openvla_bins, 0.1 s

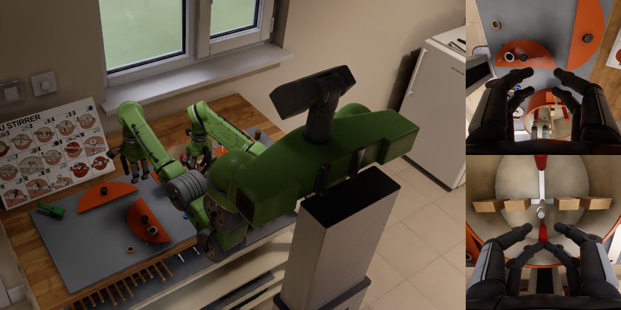R -127 52 1842, -7 75 66, 82 -33 47, 34, tips 18 -25 147, 18 25 147, -18 8 146, -18 -8 146. L -331 65 1673, -7 75 65, -57 -57 60, 31, tips 18 23 146, 18 -23 147, -18 -23 147, -18 23 147. Base. Camera 1367, 7 -75 -65

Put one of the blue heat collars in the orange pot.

129 123 124 128 128 128 68 128 128 128 128 128 128 128 128 128 128 128 128 128 128 128 128 128 128 70 128 130 129 128 126 129 128 125 128 128 131 128 128 128 128
